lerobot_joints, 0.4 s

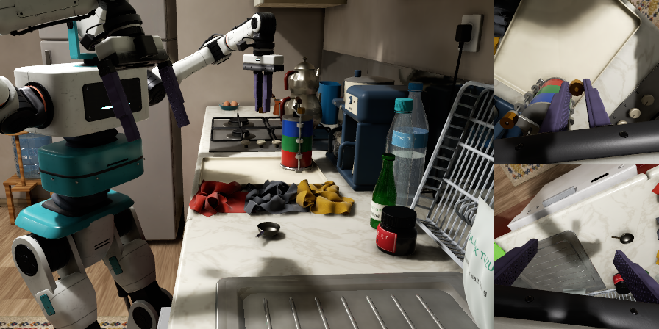R joints 139 45 -109 96 -72 88 -133, 508 -240 270, 38 0 -93, 0 100 0, 128. L joints 150 68 -126 101 114 -106 107, 384 394 201, 0 0 -100, -97 22 0, 23. Torso joints 335. Base. Camera 1061 -867 446, -48 83 -29, 86 50 0
{"right_j1.pos": 138.7, "right_j2.pos": 45.2, "right_j3.pos": -109.4, "right_j4.pos": 95.7, "right_j5.pos": -71.6, "right_j6.pos": 88.3, "right_j7.pos": -133.1, "right_grip.pos": 100, "left_j1.pos": 149.6, "left_j2.pos": 67.7, "left_j3.pos": -125.8, "left_j4.pos": 101.3, "left_j5.pos": 113.9, "left_j6.pos": -106.2, "left_j7.pos": 107.2, "left_grip.pos": 18, "t1.pos": 335.4, "forward.pos": 0.0, "left.pos": 0.0, "turn_left.pos": 0.0}

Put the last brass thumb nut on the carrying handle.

{"right_j1.pos": 138.7, "right_j2.pos": 45.1, "right_j3.pos": -109.3, "right_j4.pos": 95.6, "right_j5.pos": -71.6, "right_j6.pos": 88.4, "right_j7.pos": -133.2, "right_grip.pos": 100, "left_j1.pos": 147.8, "left_j2.pos": 68.3, "left_j3.pos": -123.5, "left_j4.pos": 94.8, "left_j5.pos": 111.5, "left_j6.pos": -109.3, "left_j7.pos": 117.3, "left_grip.pos": 0, "t1.pos": 334.6, "forward.pos": -0.1, "left.pos": 0.0, "turn_left.pos": 0.0}
